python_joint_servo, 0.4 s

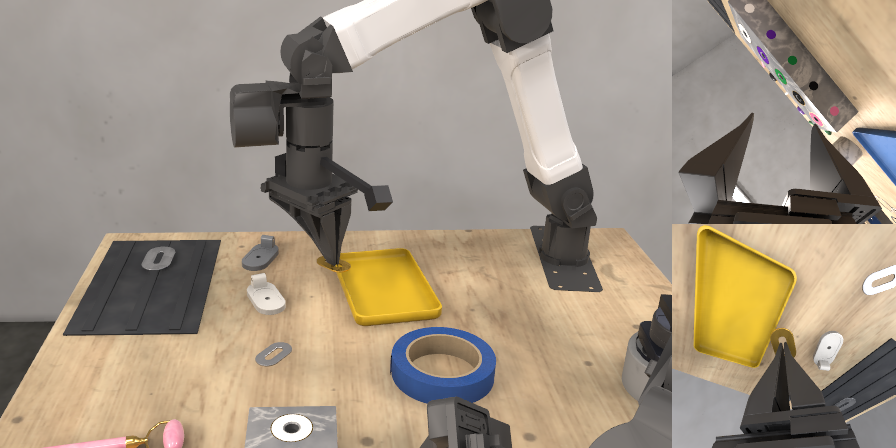R joints 19 22 92 65 91 58, 378 -156 60, 2 -2 -100, 63 78 0, 3. L joints -49 -44 153 29 34 3, 276 334 118, 87 -25 -42, -9 76 -64, 75. Camera 296 692 504, 8 -90 -42, -100 -9 0
right.servo_j([0.330, 0.386, 1.601, 1.141, 1.595, 1.009])
right.gripper.move(0.003)
left.servo_j([-0.857, -0.776, 2.669, 0.513, 0.601, 0.045])
left.gripper.move(0.075)

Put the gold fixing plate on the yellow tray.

right.servo_j([0.343, 0.212, 1.877, 1.033, 1.589, 0.786])
